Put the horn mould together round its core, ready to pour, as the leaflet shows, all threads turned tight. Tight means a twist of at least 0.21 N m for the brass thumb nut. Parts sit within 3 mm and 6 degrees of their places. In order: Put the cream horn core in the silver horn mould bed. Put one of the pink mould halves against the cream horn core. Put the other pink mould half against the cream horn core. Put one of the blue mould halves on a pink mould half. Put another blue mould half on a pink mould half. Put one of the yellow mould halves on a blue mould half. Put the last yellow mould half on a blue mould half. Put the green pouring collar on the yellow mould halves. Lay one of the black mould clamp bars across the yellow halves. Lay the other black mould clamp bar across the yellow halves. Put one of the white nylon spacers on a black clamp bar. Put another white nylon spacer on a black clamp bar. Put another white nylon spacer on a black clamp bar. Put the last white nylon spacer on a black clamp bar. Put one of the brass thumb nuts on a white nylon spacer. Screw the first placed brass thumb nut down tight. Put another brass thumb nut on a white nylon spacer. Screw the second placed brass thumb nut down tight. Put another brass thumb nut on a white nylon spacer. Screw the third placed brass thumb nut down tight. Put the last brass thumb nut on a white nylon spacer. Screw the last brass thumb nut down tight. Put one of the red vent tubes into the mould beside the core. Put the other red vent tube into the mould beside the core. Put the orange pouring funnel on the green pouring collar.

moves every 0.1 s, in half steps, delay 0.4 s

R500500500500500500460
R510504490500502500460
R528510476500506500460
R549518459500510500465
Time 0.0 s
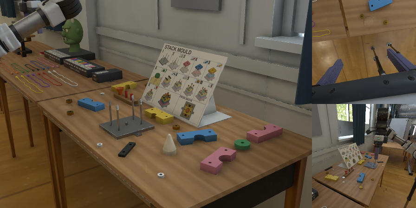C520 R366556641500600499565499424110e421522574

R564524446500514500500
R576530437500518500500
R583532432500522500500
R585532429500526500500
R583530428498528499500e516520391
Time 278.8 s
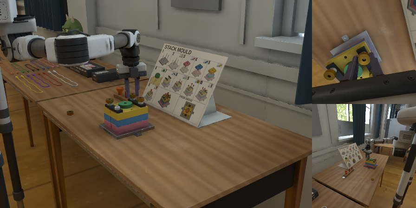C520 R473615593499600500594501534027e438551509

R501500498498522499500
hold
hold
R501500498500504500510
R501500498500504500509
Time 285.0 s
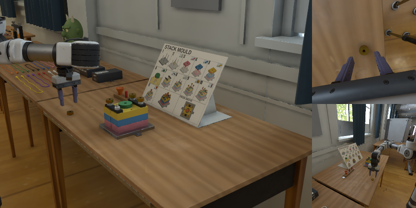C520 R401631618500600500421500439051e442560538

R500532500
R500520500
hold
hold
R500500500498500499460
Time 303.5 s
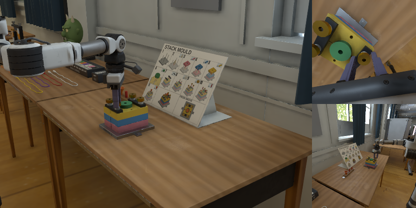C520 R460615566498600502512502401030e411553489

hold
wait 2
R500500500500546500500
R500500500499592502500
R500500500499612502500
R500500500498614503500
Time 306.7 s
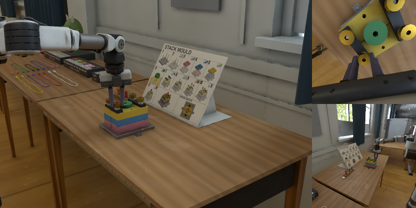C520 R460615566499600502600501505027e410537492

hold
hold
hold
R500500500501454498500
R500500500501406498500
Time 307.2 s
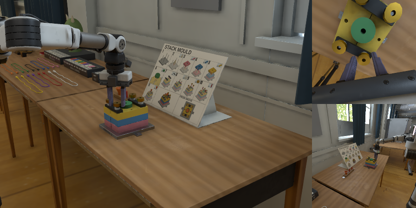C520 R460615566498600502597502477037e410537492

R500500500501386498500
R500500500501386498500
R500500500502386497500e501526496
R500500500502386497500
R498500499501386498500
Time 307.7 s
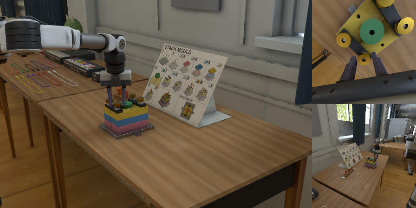C520 R460615566498600502595502530037e410539492

R500500500501386498500
R500500500501386498500
R500500500501386498500
R500500500501386498500
R500500500501386498500
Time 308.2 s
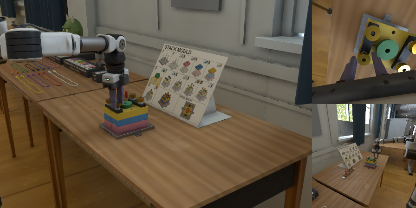C520 R460615565498600502532499595037e410543490

R500500500502386497500e500520497
R500500500504386498500
R500500500501386498500
R500500500501386498500
R500500500501386498500
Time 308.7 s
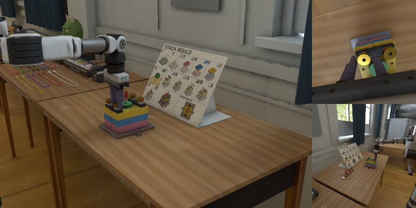C520 R460615566498600502427497568037e411548490

R500500500501386498500
R500500500501386498500
R500500500501386498500
R500500500501386498500
R500500500503386500500e498514496
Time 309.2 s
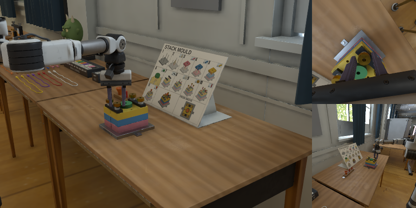C520 R460615565498600501404498471037e411551490

R500500500503386500500
R500502500501390498463
R500502500501404498500
R500500500501424498500
R500498500501456498500
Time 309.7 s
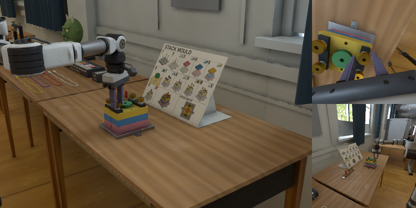C520 R460615566498600502466501406037e411553490

hold
R500500500500496500500
hold
hold
hold
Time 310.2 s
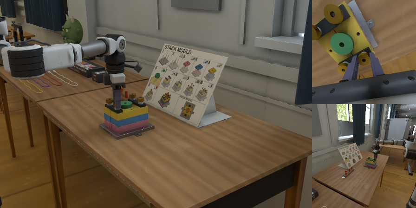C520 R460615566498600501532502405029e411554489

R500500500500548500500
R500500500499594502500
R500500500499612502500e500500500
R500500500499614502500
R500500500499614502500
R500500500498614503500
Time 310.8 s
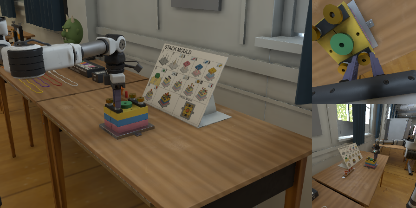C520 R460615566498600502510502401029e411554489

R500500500498614503500
R500500500499614502500
R500498500499614502500
R500498500498614503500
R500498500498614503500
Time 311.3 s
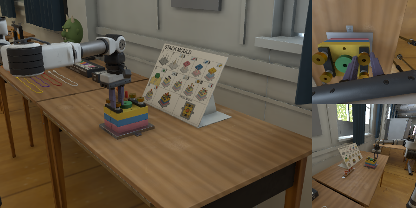C520 R460615565498600502420499440028e411552489

R500500500498616503500e502494501
R500500500498616503500
R500500500498614503500
R500500500499614502500
R500500500499614502500
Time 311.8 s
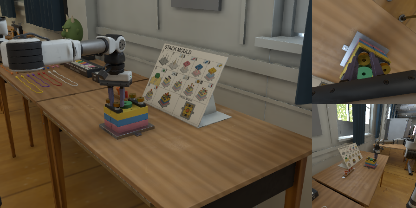C520 R460615566498600502408498539028e410549490

R500500500499614502500
R500498500498614503500
R500498500499614504500
R500498500498614503500
R500498500499614502500
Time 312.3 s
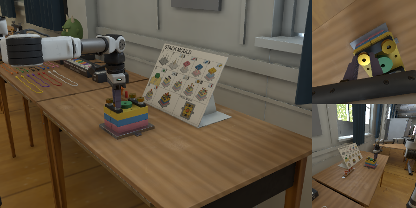C520 R460615566499600502478498597027e410547490

R500498500498614503500e500488503
R500498500498614503500
R500498500498612503510
R500498500498598503500
R500498500499578504500
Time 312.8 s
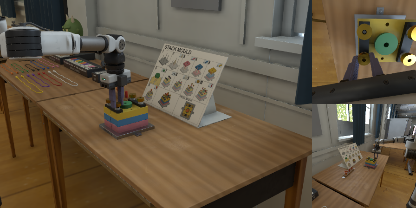C520 R460615565499600502579500561027e410542491

R500500500500544503500
R500500500499516502500
hold
R500500500
hold
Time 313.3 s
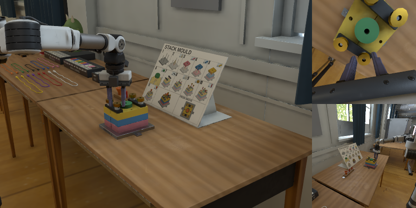C520 R460615566498600502599502484037e410538492

hold
R500500500501454498500
R500500500501408498500
R500500500501388498500
R500500500501388498500e501524496
R500500500501388498500
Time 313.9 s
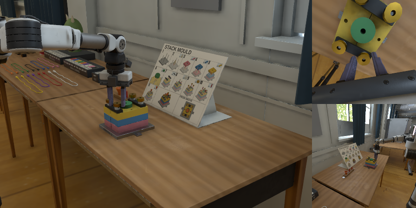C520 R460615565498600501598502480037e410538492

R498500499501388498500
R500500500501388498500
R500502500501388498500
R500500500501388498500
R500500500501388498500
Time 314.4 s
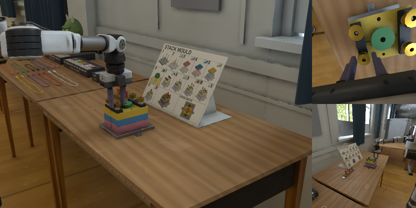C520 R460615566498600501569500572037e410543491

R500500500501388498500e499520494
R500500500501388498500
R500500500501388498500
R500500500501388498500
R500500500501388498500
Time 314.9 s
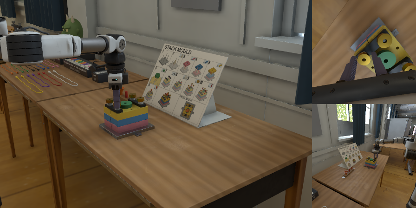C520 R460615566498600501474498597037e411547490

R500500500501388498500
R500500500501388498500
R500500500501388498500e502516501
R500502500501388498500
R500500500503388500500
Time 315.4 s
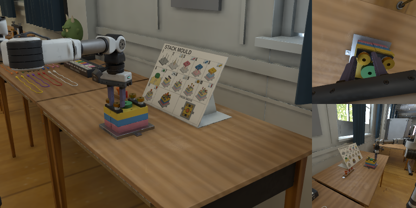C520 R460615565498600501404498528037e411550490

R500498500501388498500
R500500500501388498500
R500502500501388498500
R500500500501390498463
R500500500501404498500
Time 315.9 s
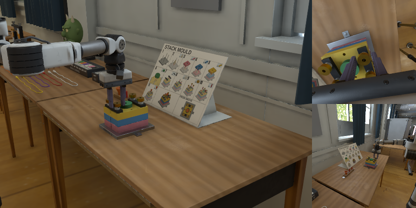C520 R460615566498600502420500441037e410553489

R500500500500424500500
R500500500500456500500
R500500500500484500500
hold
hold
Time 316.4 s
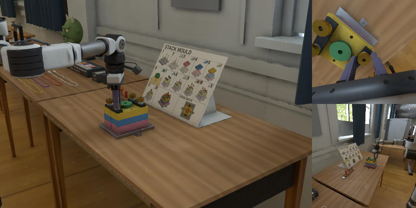C520 R460615566498600502504502400037e410554489

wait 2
R500500500499544502500
R500500500499590502500e500498500
R500500500499610502500
R500500500499610502500
R500500500499610502500
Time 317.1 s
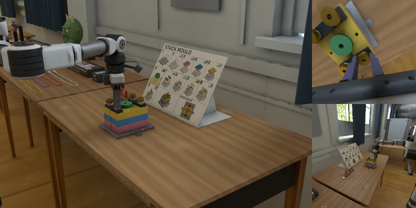C520 R460615566498600502521502402028e411554489

R500500500499612502500e498494499
R500500500498612503500
R500500500498612503500
R500500500498610503500
R500500500498610503500e502494501
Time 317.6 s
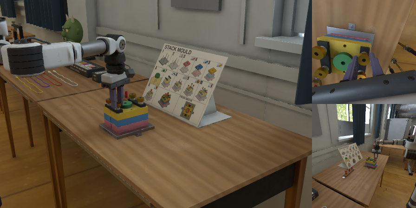C520 R460615566498600502430500429027e410552489

R500500500499612504500
R500500500499612504500
R500500500499610504500
R500500500499610504500
R500500500499612504500
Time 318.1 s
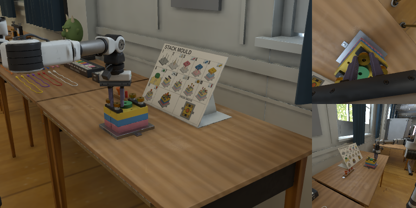C520 R460615565499600502401499512027e410551489

R500500500499612504500
R500500500499612504500
R500500500500612503500e498496499
R500500500500610503500
R500500500500610503500
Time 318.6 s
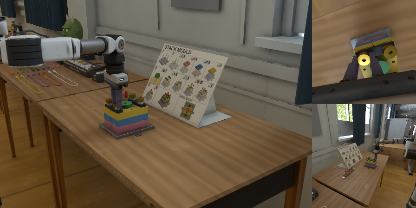C520 R460616565499600501467498594027e410546490

R500500500500612503500
R500500500499610504500
R500500500499596504500
R500500500498582503500
R500500500499562502500
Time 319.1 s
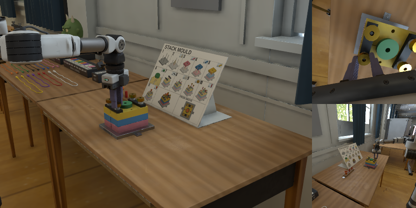C520 R460616566499600502554499584027e410544490

R500500500499544502500
R500500500500524503500
hold
hold
R500500500500518503500
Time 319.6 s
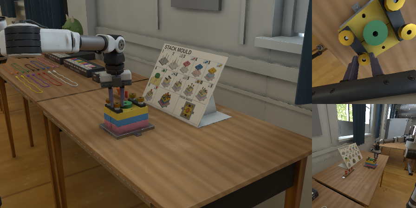C520 R460616565499600502599500515027e410540491

R500500500500532503500
R500500500500536503500
R500500500500534503500
R500500500500522503500
hold
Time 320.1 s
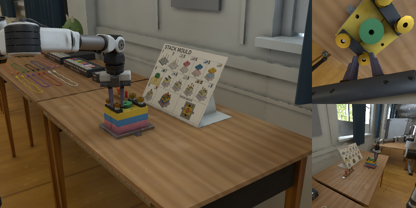C520 R460616565499600502600501500027e410539491

hold
hold
hold
R502500501
hold
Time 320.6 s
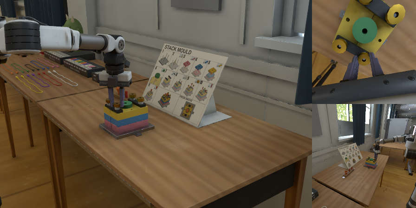C520 R460616565499600502598501482027e410538491

hold
R500500500500500500500
hold
hold
hold
R500500500500500500510
R500500500500500500509
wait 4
R500496500
R502484501
R503464502
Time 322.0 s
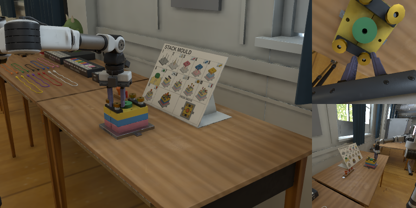C520 R460616565499600502598501482036e410538491

R502438507500498500500
R502430524500494500500
R504454561500488500500
R505486592500482500500
R508506605500478500500
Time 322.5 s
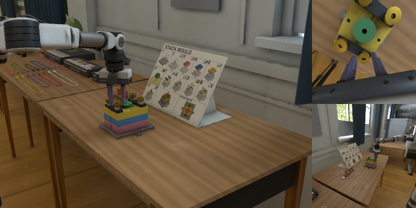C520 R461612566499600502598501482036e409536492

R507516606500474500500
R508522605501472498500e565522576
R506524603500470497500e560526576
R506526603498470499500
R507526602498468499500
